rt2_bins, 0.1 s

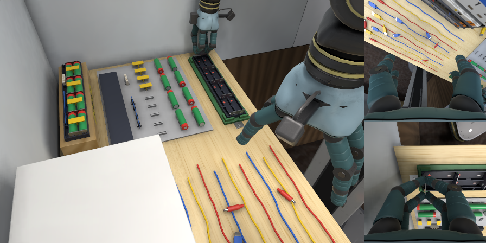R 74 -546 48, 9 -5 -99, 50 87 0, 0, tips 19 -5 130, 19 7 130, -19 6 131, -19 -6 131. L 457 -84 268, 0 0 -100, 0 -100 0, 112, tips 19 66 131, 19 -66 131, -19 -66 131, -19 66 131. Base. Camera 716 -43 561, -51 -46 -73, -68 73 0

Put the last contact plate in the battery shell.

0 128 128 128 128 128 128 255 128 128 128 128 128 128 128 128 128 128 128 128 128 128 128 128 128 128 0 128 128 128 128 128 128 128 128 128 128 128 128 128 128 128
